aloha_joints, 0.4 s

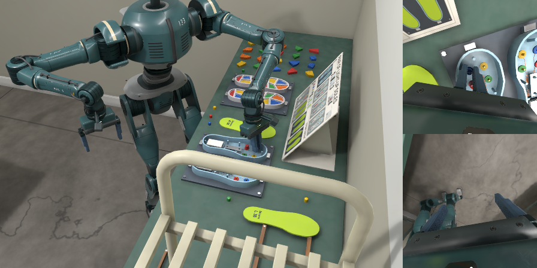R joints 87 93 -90 128 89 -89 36, 305 -383 973, -1 0 -100, -2 -100 0, 110. L joints 85 26 -104 83 75 -69 71, 549 124 874, 21 4 -98, 17 -99 0, 13. Torso joints 416. Base. Camera 1347 -596 1850, -65 39 -65, 53 85 -2
[1.486, 0.456, -1.813, 1.445, 1.316, -1.209, 1.246, 0.12, 1.527, 1.625, -1.568, 2.240, 1.555, -1.546, 0.632, 1.00, 0.416, 0.000, 0.000, 0.000]

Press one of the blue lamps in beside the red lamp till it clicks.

[1.487, 0.467, -1.806, 1.457, 1.317, -1.209, 1.245, 0.25, 1.529, 1.625, -1.566, 2.239, 1.558, -1.549, 0.631, 1.00, 0.415, 0.000, 0.000, 0.000]
